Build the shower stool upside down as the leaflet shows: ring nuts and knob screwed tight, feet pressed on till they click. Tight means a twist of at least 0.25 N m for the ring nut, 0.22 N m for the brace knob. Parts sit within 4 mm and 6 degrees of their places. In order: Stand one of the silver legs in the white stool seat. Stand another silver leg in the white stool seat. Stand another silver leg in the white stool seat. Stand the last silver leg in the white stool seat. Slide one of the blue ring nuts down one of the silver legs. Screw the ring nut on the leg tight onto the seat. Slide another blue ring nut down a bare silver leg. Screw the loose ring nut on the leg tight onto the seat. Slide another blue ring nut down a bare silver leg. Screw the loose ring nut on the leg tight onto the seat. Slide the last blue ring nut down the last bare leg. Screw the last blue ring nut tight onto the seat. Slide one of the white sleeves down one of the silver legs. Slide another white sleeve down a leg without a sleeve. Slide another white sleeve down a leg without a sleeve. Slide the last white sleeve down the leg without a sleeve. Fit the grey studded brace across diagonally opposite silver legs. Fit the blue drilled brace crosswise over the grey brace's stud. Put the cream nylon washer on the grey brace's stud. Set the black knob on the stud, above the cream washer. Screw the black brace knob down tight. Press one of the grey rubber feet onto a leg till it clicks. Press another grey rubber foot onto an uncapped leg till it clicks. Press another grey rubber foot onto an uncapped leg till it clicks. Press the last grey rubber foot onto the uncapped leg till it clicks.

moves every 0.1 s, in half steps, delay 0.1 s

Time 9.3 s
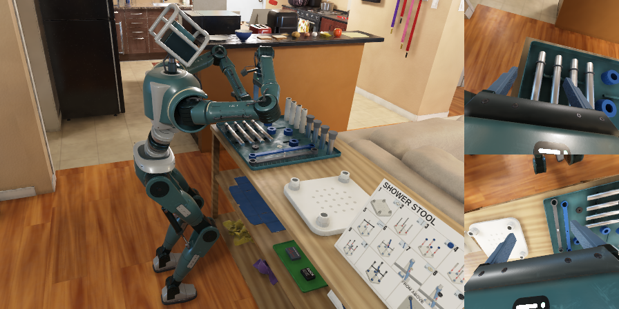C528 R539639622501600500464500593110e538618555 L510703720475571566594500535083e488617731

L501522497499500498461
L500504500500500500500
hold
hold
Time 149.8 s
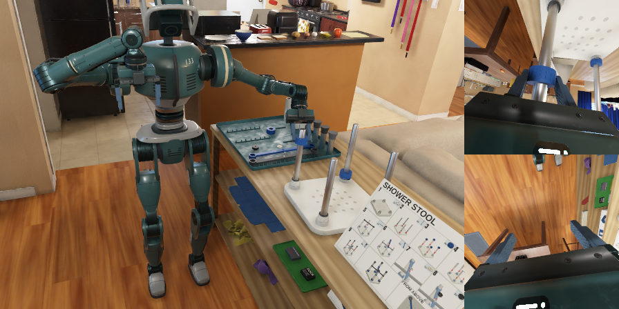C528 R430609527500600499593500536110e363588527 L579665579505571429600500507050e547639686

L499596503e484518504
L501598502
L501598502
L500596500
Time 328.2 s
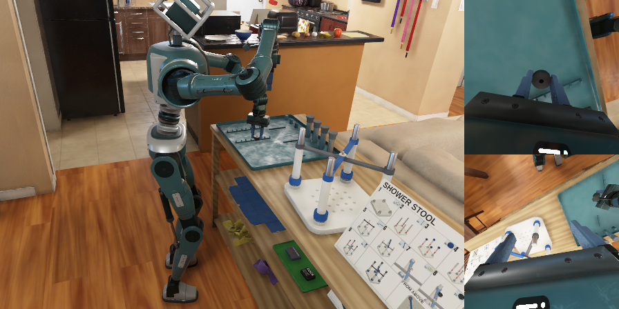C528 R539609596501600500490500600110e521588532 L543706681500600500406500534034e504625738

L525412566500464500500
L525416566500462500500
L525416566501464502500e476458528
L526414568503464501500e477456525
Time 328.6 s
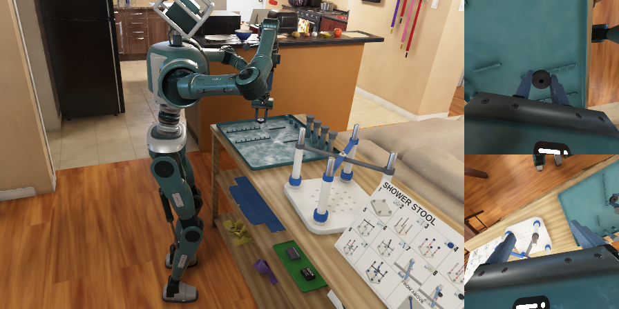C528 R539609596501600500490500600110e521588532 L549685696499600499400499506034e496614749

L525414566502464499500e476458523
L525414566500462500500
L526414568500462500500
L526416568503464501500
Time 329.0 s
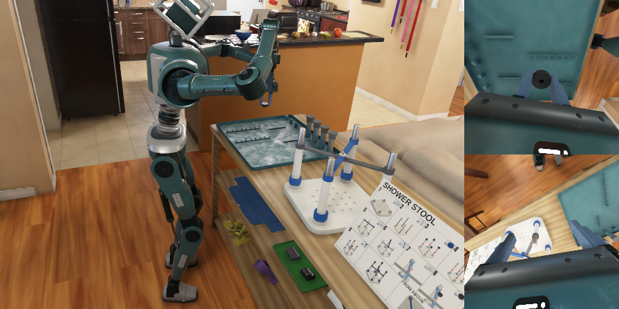C528 R539609596501600500490500600110e521588532 L554667710500600499402500479034e491607753

L525416566503464501500
L525416566501464502500
L525414566500464500500
L525416566502464499500
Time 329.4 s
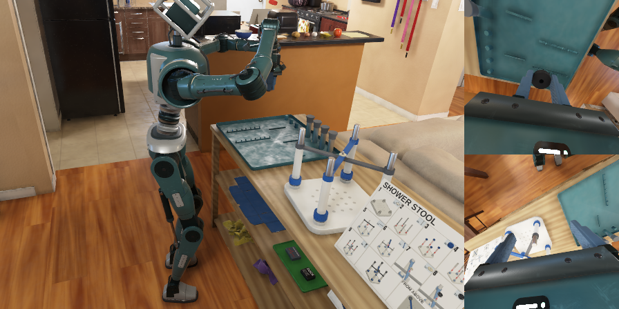C528 R539609596501600500490500600110e521588532 L559650724499600499411499455034e490601754

L525420561502466499500e504462494
L516450539502478499500e508474494
L506480515
L501500502
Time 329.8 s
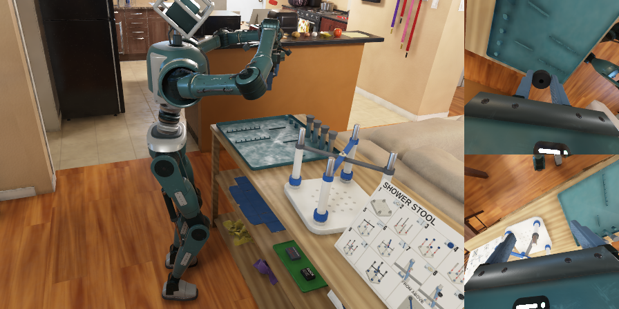C528 R539609596501600500490500600110e521588532 L562638733500600499420499441034e490596753

hold
B500499499
B502496491
B505489476
B509481459
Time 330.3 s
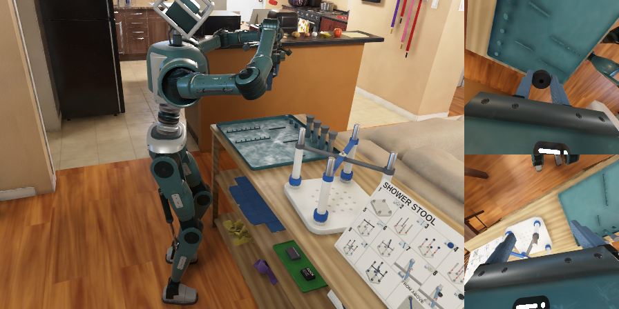C528 R539609594501600500492500600110e519588528 L564638730500600500419500442034e495597750

L502500495501500502500 B512474444
B513469434
B514467428
B514467429
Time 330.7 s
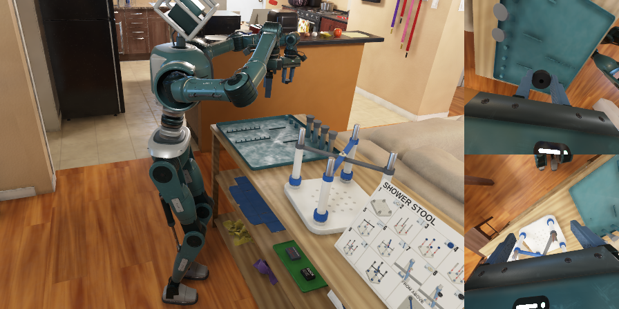C528 R537609567501600500508500600110e505588504 L584639698499600500410499456034e522597726

B513470435
B511474444
B508481458
B504489475
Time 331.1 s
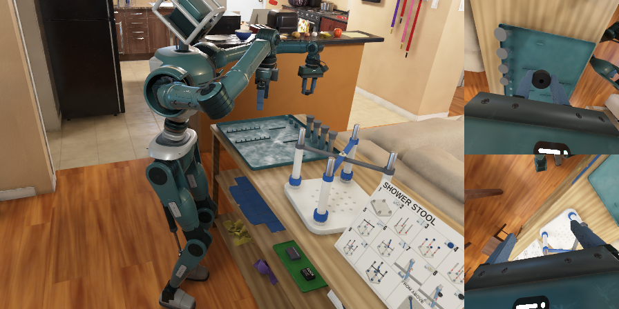C528 R531609541501600500524500597110e492588487 L599639662499600500404499471034e539597706

B502495488
L500500504 B505496487
B511491473
B517485455
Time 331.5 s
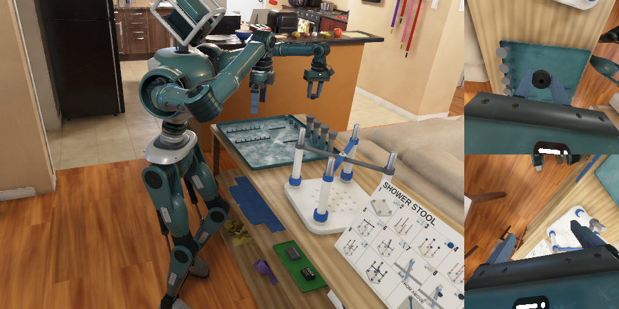C528 R527609533501600499531500595110e484588479 L603638649499600500403499478034e548597693

B521479441
B524476433
B526474429
B525475431
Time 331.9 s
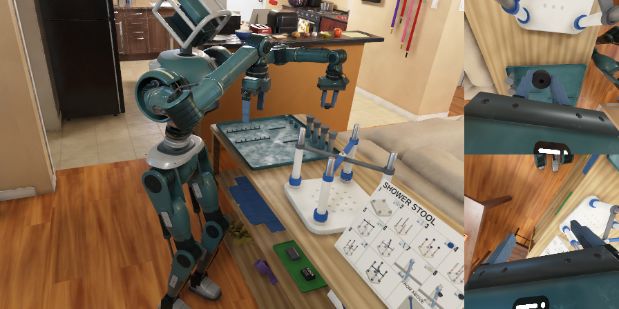C528 R520609509501600500547500588110e467588463 L614638611499600500400499495034e568597662

B523477436
B519481446
B514487461
B508493478
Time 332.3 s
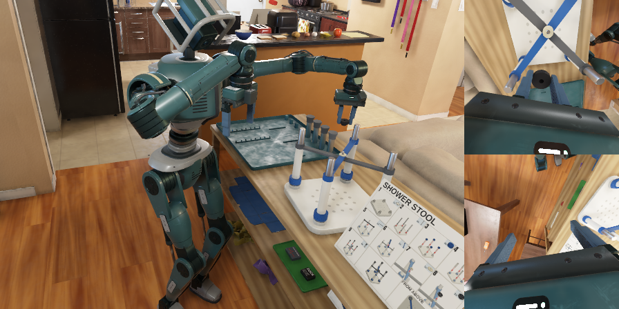C528 R509609489501600500560500580110e452588454 L618639574499600501401499511034e580597637

hold
hold
hold
hold
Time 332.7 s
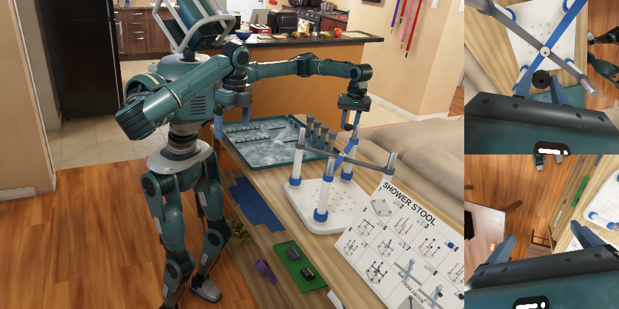C528 R506609485501600500563500578110e448588452 L619638566499600500401499514034e582597630

hold
hold
hold
L498534496
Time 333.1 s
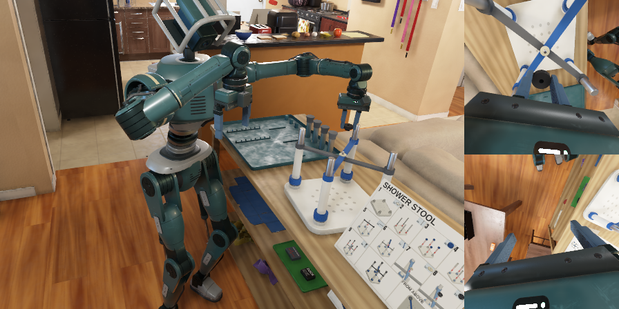C528 R506609485501600500563500578110e448588452 L619638566499600500401499514034e582597630

L495566491499500498500
L493584490
L494576492497500499500
L495550496497500499500
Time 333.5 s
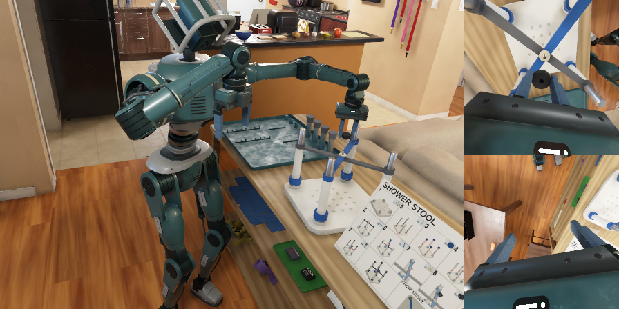C528 R506609485501600500563500578110e448588452 L618649565500600500401500514034e582601631

hold
hold
hold
L497500477
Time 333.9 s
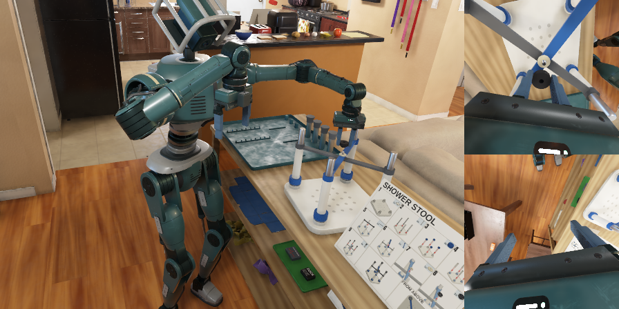C528 R506609485501600499563500578110e448588452 L617656564500600499401501514034e582603631

L494502458
L494506462
L499508485
L500508500
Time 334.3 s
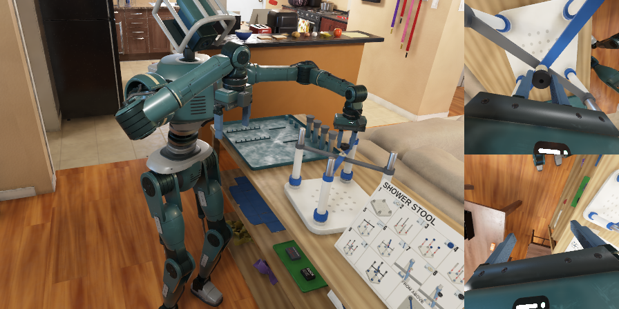C528 R506609484501600500563500578110e448588452 L617656558500600499401500514034e583604626

L499506503
L500512500
L500516500
L500512500
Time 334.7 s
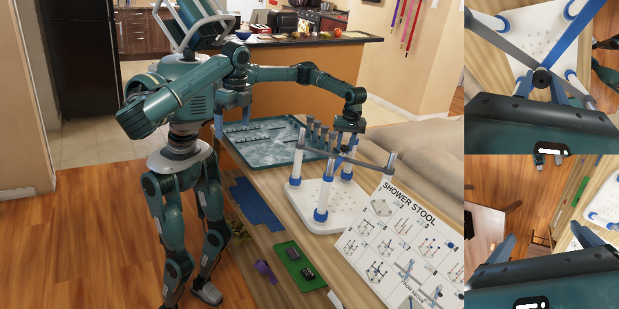C528 R506609485501600499563500578110e448588452 L617658558500600499401501514034e583605626

hold
hold
hold
L500502500498546501500e501496502
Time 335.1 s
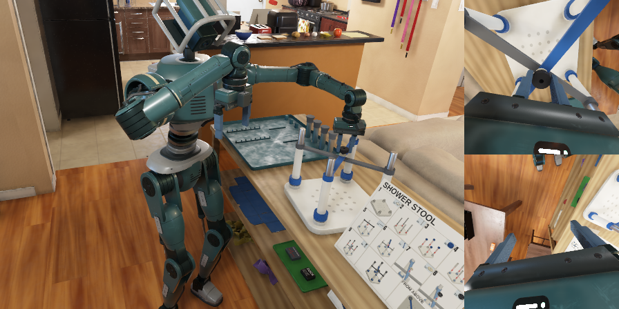C528 R506609485501600499563500578110e448588452 L617660558500600499401500514034e583605626

L500506500498594501500
L500506500498616501500
L500506500498618501500e502502499
L502506499498616501500
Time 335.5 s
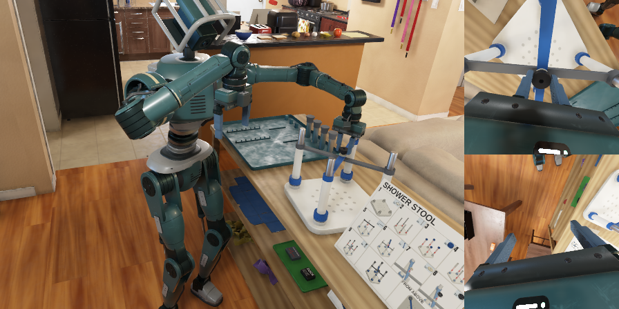C528 R506609485501600499563500578110e448587452 L616660558500600499429501570034e583605626

L501506497499618503515
L501506497499618503500e503500496
L502504499499618503495
L501498502498620501500
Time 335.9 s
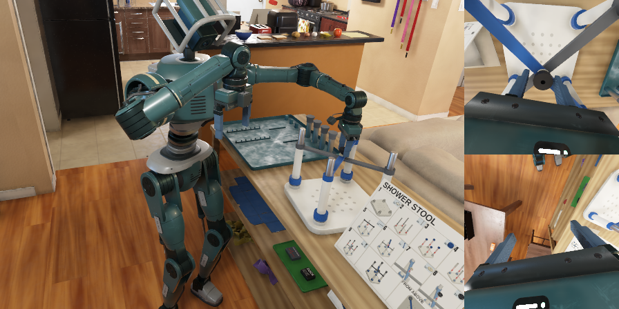C528 R506609485500600500563500578110e448588452 L617661558499600500515500599049e584605625

L498498501498620501500
L500500500498618501500e502496499
L500500496499618503497
L500500496499618503500
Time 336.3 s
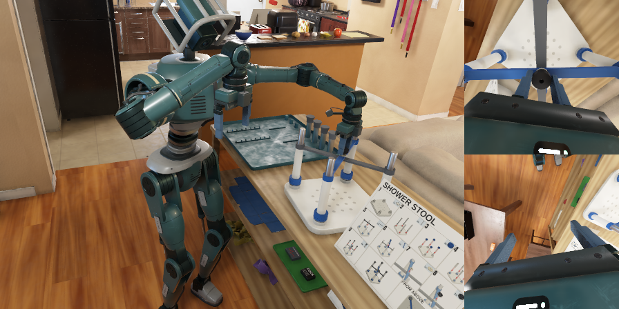C528 R506609485501600499563500578110e448588452 L617661559499600501578500563035e583605626

L500500496498618501500
L500500496496618502500e502498499
L500498496497620504500
L500498496499620503500
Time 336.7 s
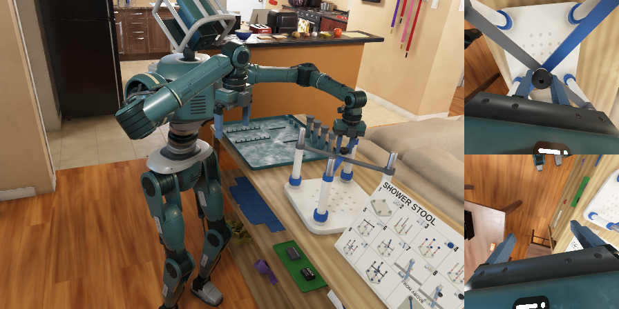C528 R506609485501600499563500578110e448588452 L617661559500600501599501483035e583605625

L498498496498618501500e501498502
L498498496496618502500
L498498496497618504496
L500498496499620503508e502498499
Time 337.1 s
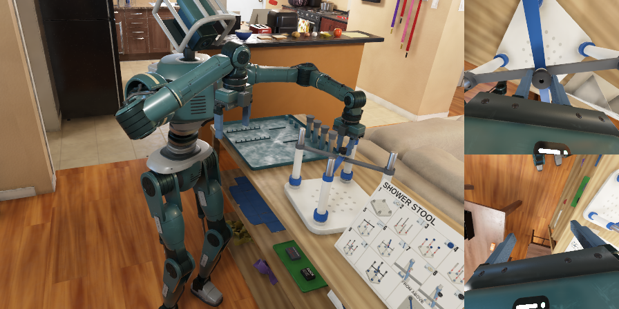C528 R506609485501600499563500578110e448588452 L617661559501600501553500415035e583605626

L500498496498618501500
L500498496498618501500
L500498496498618501500e501500502
L498498496498618501500
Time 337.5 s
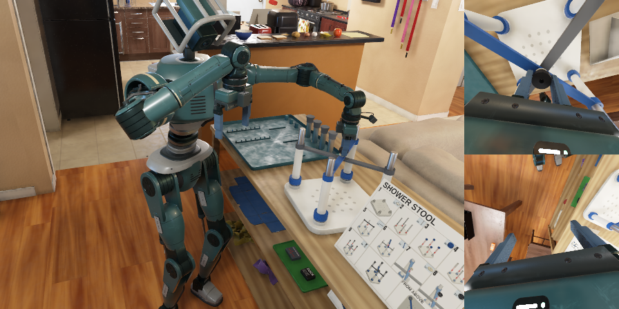C528 R506609485501600499563500578110e448588452 L617661558501600501472501404035e583606626

L498498496498612501500
L498498496499572503500
L498498496498528501500
L500498496498506501500
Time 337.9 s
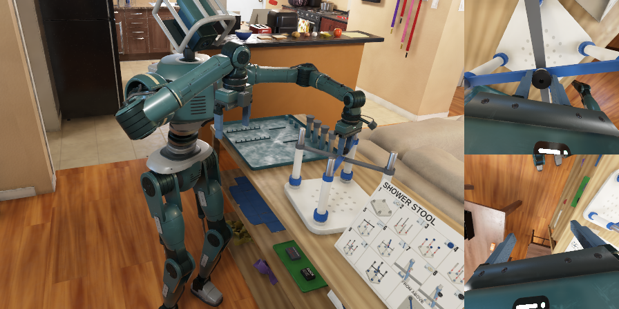C528 R506609485501600499563500578110e448588452 L617661558501600500421501439035e583606626

hold
hold
hold
L498498496500452500515e502492499
L498498496499406498506
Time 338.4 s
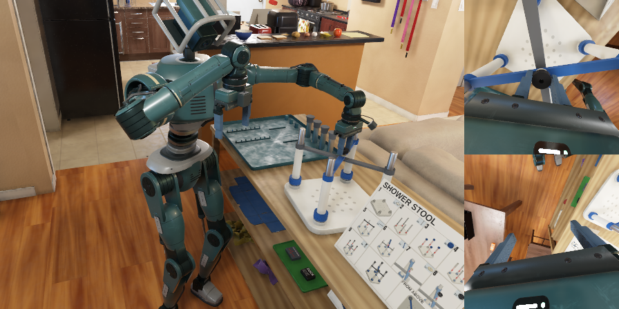C528 R506609485501600499563500578110e448588452 L617661558501600500420501440035e583606626

L500498500501384497500
L501500502502382499500
L500500500500382500500e503496496
L500500500500382500500
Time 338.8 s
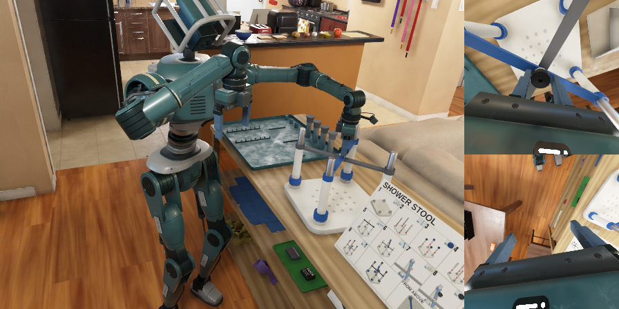C528 R506609485501600499563500578110e448588452 L617661558501600500492501400041e583605626

L500498500501384497500
L500500500502382499500
L500500500502384499500e501498497
L501500502502384499500
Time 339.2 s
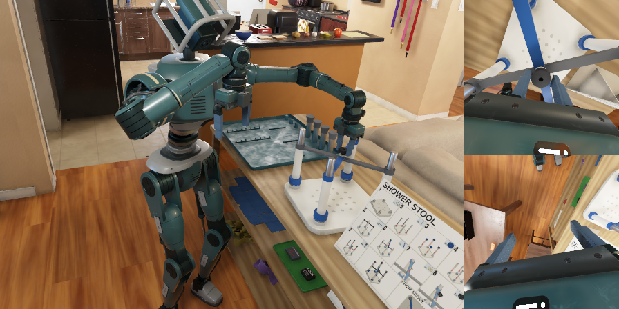C528 R506609485501600499563500578110e448588452 L617661558501600501561500421041e583606625

L500498500501382497500
L498500501501380497500e501498502
L498500501502382499500
L500500500500382500500
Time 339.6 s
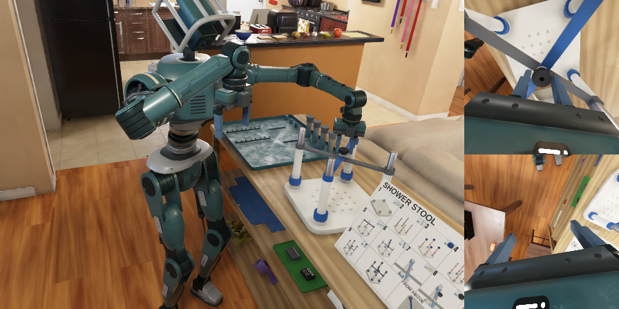C528 R506609485501600499563500578110e448587452 L616661558500600501600500492041e584605625

L499500498500384500500e501500502
L500500500502380499500
L500498500502380499500
L500500500501382497500e502498504
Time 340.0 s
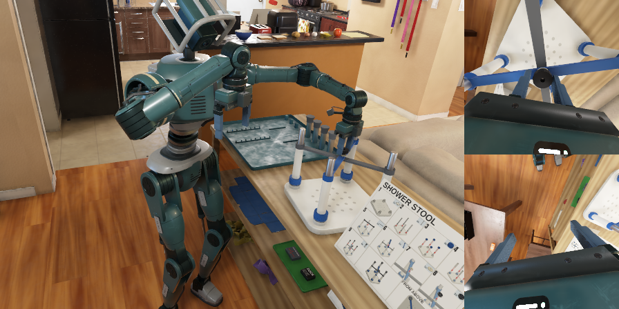C528 R506609485501600500563500578110e448588452 L616660558498600500564501577041e584605625

L500500500501382497500
L500498500501384497500
L500500500500382500500e501498502
L502500499500390500500
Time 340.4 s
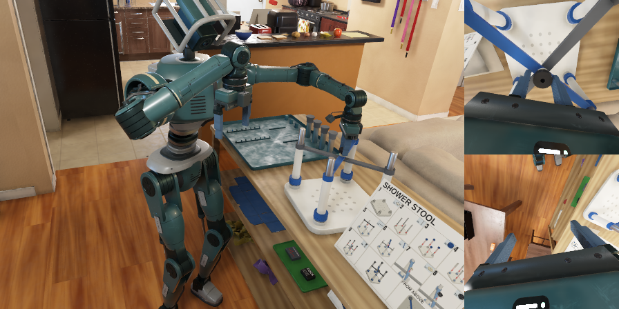C528 R506609485501600499563500578110e448587452 L616660558499600499486500599041e583605626

L502500499500430500500
L500500500500480500493
L498500501500542500500
L498500501500588500500
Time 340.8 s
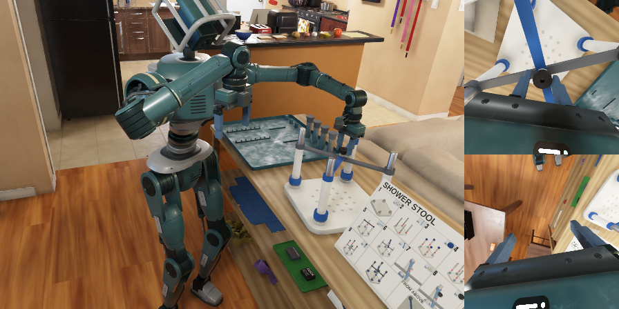C528 R506609485501600499563500578110e448587452 L616660558499600499451500587036e583605626

L501500497498614501500e503498496
L501500497498618501497
L503500496498620501500
L503500496498620501496e503498496
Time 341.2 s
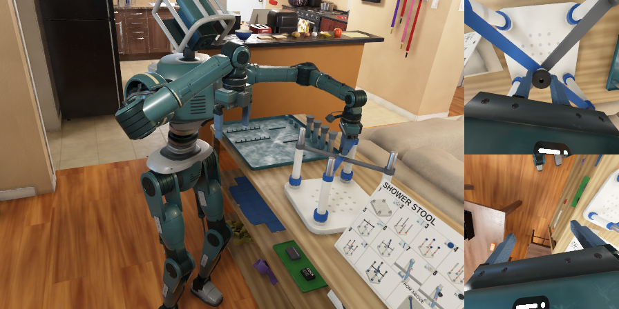C528 R506609485501600499563500578110e448588452 L616660559499600500516500599034e583605626

L502500495498618501509
L502500495496618502490
L502500495497620504509
L500500496499620503490e501498497
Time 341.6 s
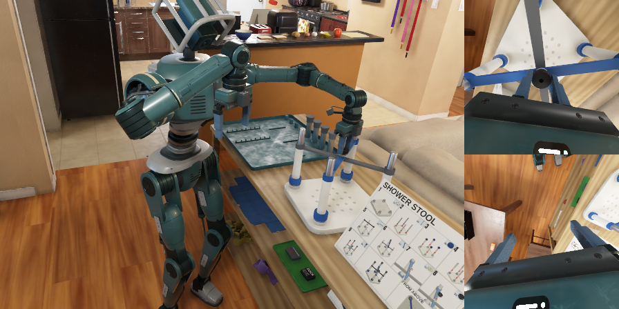C528 R506609485501600499563500578110e448588452 L617660559499600501584500554034e583605626

L500500496498618501497
L500500496498618501500
L500500496496618502490e502498499
L498500496499620503490
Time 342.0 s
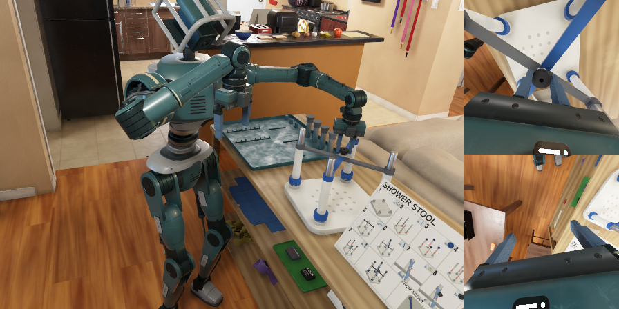C528 R506609485501600499563500578110e448587452 L617660559500600502593500464034e583605625

L498500496499620503490
L498500496499618503500
L498500496497618504515e502498499
L498500496500618504500
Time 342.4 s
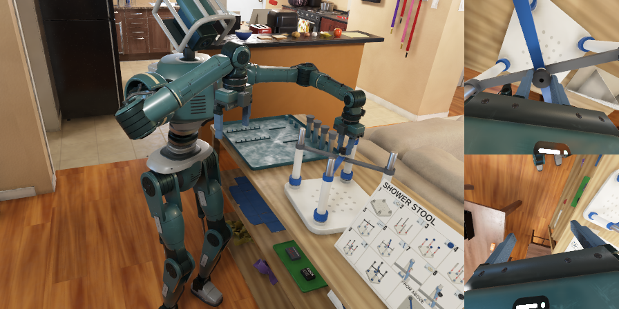C528 R506609485501600499563500578110e448587452 L617661559502600501534500406034e583605626

L498500496500618504500
L499502498499618503488e501500502
L500502500498620501500
L500500500498608501500
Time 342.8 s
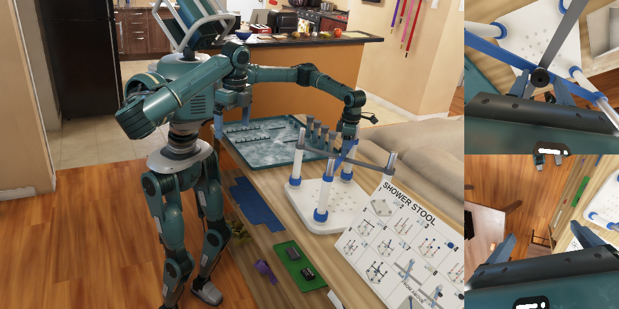C528 R506609485501600500563500578110e448588452 L617661558501600500461500408046e583605626

L499498498498572501500
hold
L498498496500506500500
hold
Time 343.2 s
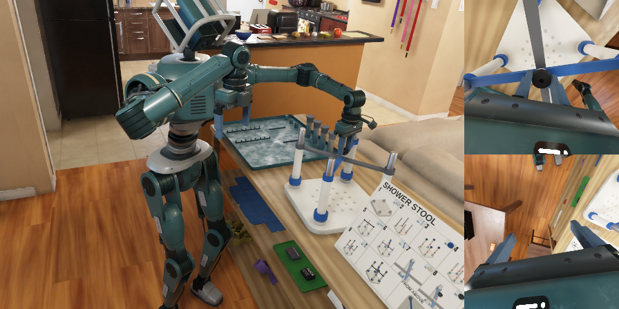C528 R506609485501600499563500578110e448588452 L617661558501600499420501439035e583606627

hold
L499498498500452500506e502494499
L499498498500406500500
L500500500502382499500
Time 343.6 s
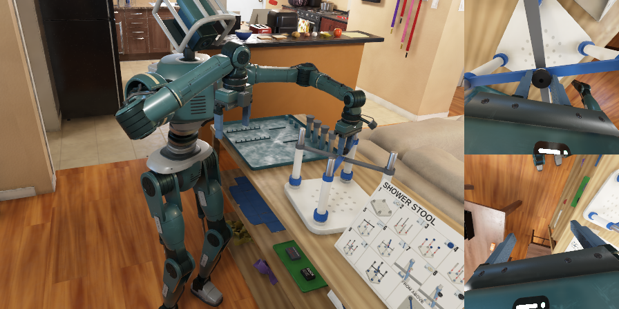C528 R506609485501600499563500578110e448588452 L617661558501600500427501432040e583605626

L500502500501382497500
L500500500501380497500e502496499
L500500500501380497500
L500498500500380500500
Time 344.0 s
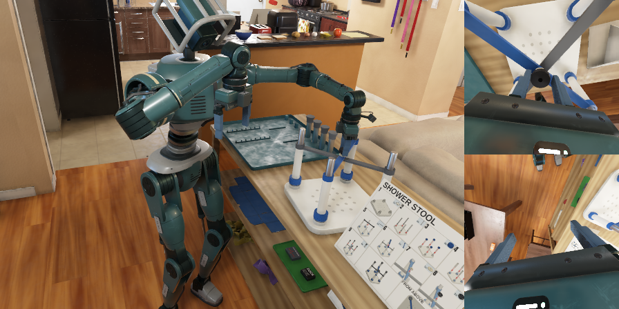C528 R506609485501600499563500578110e448588452 L617661558501600501502501400041e583605626

L500500500500382500500e502500499
L501500502502382499500
L500500500502382499500
L499500498502384499500e502498499
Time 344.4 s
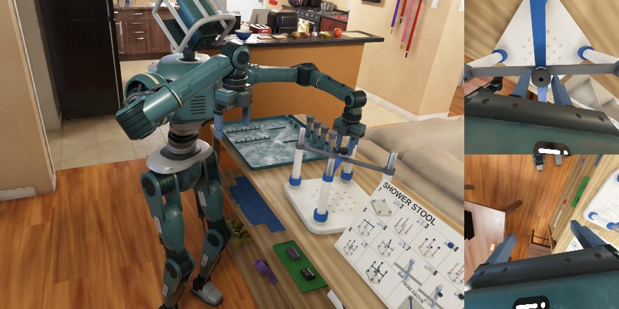C528 R506609485501600499563500578110e448588452 L617661558500600501583501444041e584605625

L500500500501384497500
L500500500501382497500
L498500501500382500500e501500502
L500500500500382500500
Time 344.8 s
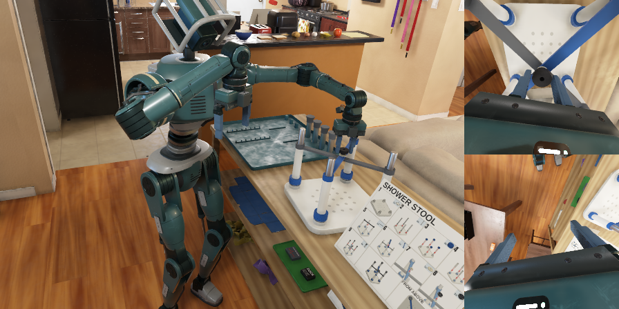C528 R506609485501600499563500578110e448588452 L617661558499600501597500523041e584605625

L500500500502380499500
L500500500502384499500e501500502
L500500500502382499500
L500500500501382497500
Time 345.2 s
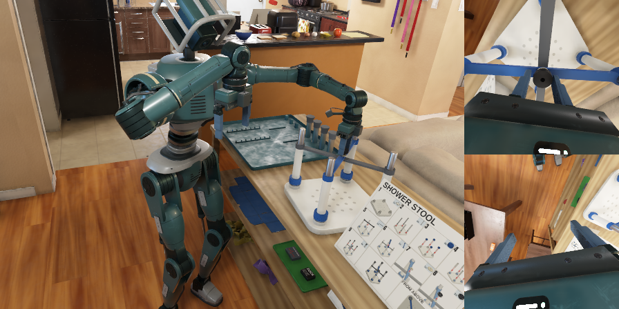C528 R506609485501600500563500578110e448588452 L616661558498600500547501588041e583605625

L500500500501382497500e500498504
L500500500501382497500
L500500500500390500500
L500500500500428500500
